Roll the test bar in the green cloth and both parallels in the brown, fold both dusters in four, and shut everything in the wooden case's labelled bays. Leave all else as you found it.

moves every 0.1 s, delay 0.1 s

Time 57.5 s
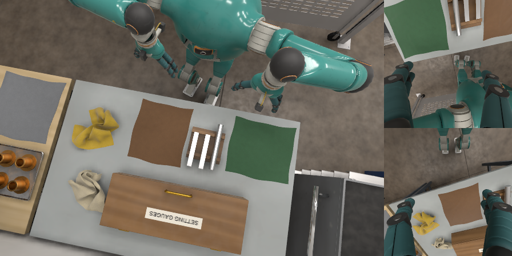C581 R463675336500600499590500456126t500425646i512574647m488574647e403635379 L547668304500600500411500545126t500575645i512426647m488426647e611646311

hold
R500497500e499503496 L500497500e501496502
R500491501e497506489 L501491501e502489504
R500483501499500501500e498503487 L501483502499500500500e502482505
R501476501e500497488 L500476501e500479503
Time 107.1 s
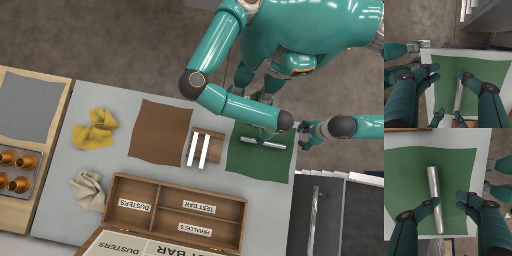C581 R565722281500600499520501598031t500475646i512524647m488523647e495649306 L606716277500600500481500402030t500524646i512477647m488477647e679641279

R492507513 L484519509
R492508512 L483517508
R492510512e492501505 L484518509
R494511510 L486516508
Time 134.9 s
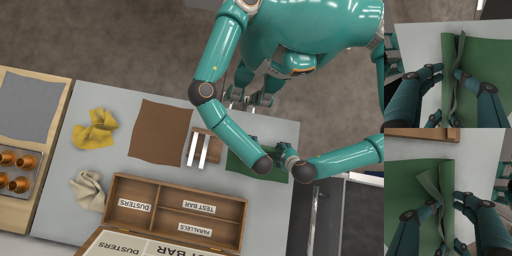C581 R555731268506594533519466592019t500481646i512518647m488517647e502658303 L589729262506594533481534408018t500520645i512484647m488484647e650657273

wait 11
Rm500494498 L501505500501500499500m500506498
R499503498501500500500t500505499i500495499m500496499 L501504498t500496500i500503499m500503499
R499503495502500499500t500501499i500499499m500500499 L501504496501500499500t500499500i500499499m500499499
R499503494503500499500t500499500i500501500m500502500 L500503494502500499500t500501501i500497500m500497500
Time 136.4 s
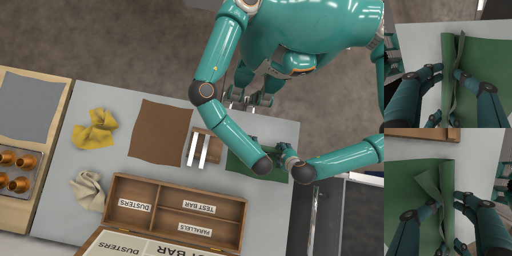C581 R555731267507594534519465592019t500481646i512518647m488517647e503659303 L588729261507594534482535408018t500519645i512484647m488484647e650657273

R498503494503500499500t500498500i500501500 L500503494504500499500
R498502495503500499500m500501500 L500502495504500499500i500498500
R499501495504500500500 L499502496503500499500
R500502495503500500500 L499502495503500499500
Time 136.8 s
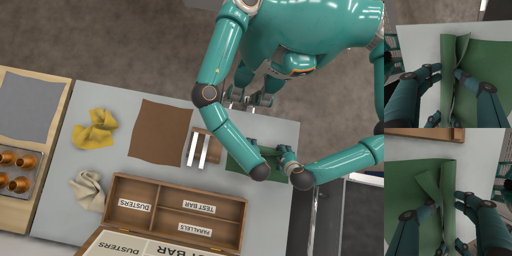C581 R554731265508592538518461590023t500480646i512520647m488520647e505660302 L589730259508592539482540410022t500520646i512481647m488481647e647659273

R499503495503500500500 L499503495i500501500m500500499
R499503495m500499500 L499503495502500500500i500501500m500500499
R499503496502500499500 L499502496502500500500
R499503495i500499499 L499503496
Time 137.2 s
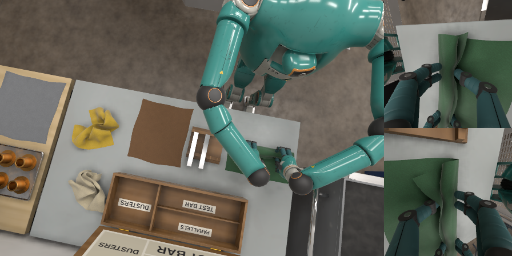C581 R554731263508590542518457589023t500480646i512520647m488520647e509662301 L588730257509590542483543411023t500520646i512480647m488480646e643660273

R499504495501500500500m500499499 L499503495501500499500
R499504495i500498499m500498499 L499503494m500501500
R499503494 L499503494t500501500
R499503494m500497499 L499503494m500502500
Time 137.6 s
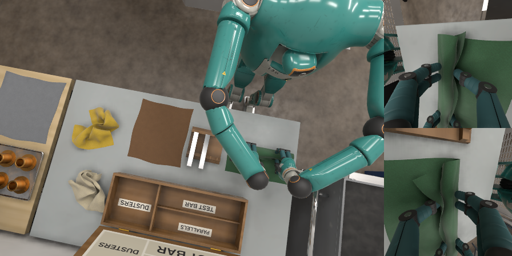C581 R553732261509590543518456588022t500481645i512521647m488521647e512663300 L588731255509590543483544412023t500519646i512479647m488479646e640661274

R499504494t500498501i500497499 L499503494i500503500
R498503494499500500500m500496499 L499503494499500500500i500503499m500503500
R498503494498500500500t500497501i500496499 L499503494498500501500t500502500i500504499
R498504494497500501500t500496501m500495499 L499503493497500501500m500504499
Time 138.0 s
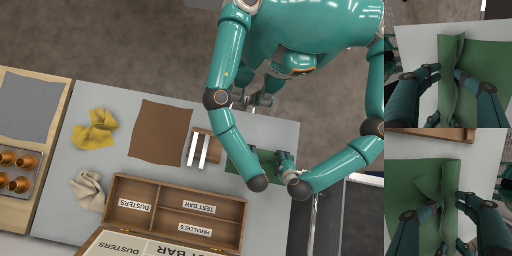C581 R553732259509590543517456588022t500482645i512521646m488521647e514663299 L587731253509590543483544412023t500519645i512479647m488479647e638662274

R499504494497500501500i500495499 L499503493497500500500i500504499
R499503494497500501500m500494499 L499503494497500500500i500504499m500504499
R499503494497500501500t500496502 L499503494497500501500t500502501i500504499m500504500
R499504496i500495500m500494499 Lt500498500m500503500
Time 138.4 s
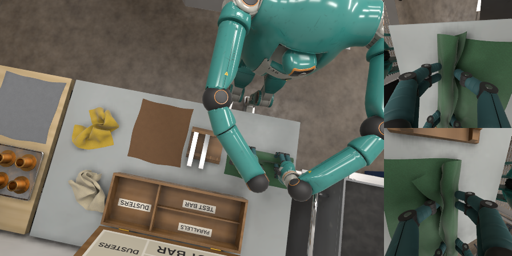C581 R553732257508592539518460590023t500480645i512520646m488520647e514663299 L587731251508592539482540410023t500520645i512480647m488480646e638661274

Ri500495500 L500504498499500500500t500495499i500505499m500505499
Rt500496501 Lt500493498i500506498m500506498
Ri500494498 Lt500497499i500504499m500503499
Ri500494498m500494498 L500503499
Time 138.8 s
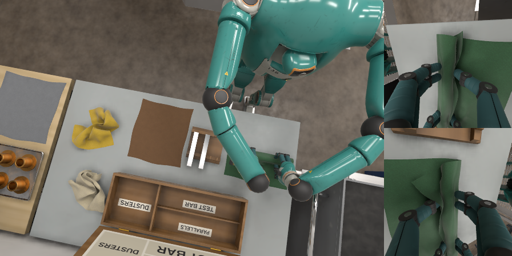C581 R552732257507592538518461590023t500480645i512520647m488520647e514663299 L587731251508592538482539410023t500519645i512480647m488480647e638661274

Rm500494498 Lt500496499i500505499m500504499
Rm500493498 Lt500495499i500506499m500505499
hold
R499504499i500494499
